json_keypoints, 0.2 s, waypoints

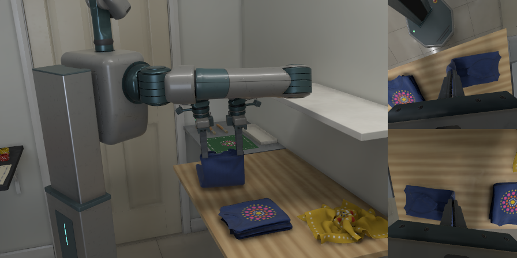R 502 -218 162, 7 1 -100, -65 -76 -6, 5. L 392 -127 161, 7 1 -100, 65 76 5, 5. Base. Camera -724 -1213 764, 67 68 -30, 70 -71 -5
{"right": {"points": [493.3, -219.7, 281.3, 509.5, -208.6, 162.3, 493.5, -227.3, 160.9]}, "left": {"points": [383.2, -127.7, 281.2, 399.8, -117.3, 162.1, 383.8, -135.9, 160.8]}, "base": [0.0, 0.0, 0.000]}

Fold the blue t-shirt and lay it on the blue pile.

{"right": {"points": [522.9, -178.6, 297.3, 538.0, -170.9, 177.8, 521.1, -190.8, 177.2]}, "left": {"points": [414.1, -88.7, 297.4, 426.7, -83.4, 177.8, 413.7, -98.5, 177.4]}, "base": [-0.2, 0.1, 0.000]}
